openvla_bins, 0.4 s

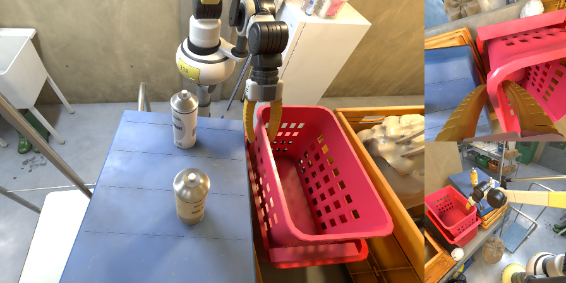R 138 -7 607, 4 89 45, 100 -7 5, 34. Camera 836, 10 -58 -81

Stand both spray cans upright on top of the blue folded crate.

128 132 130 128 128 128 76
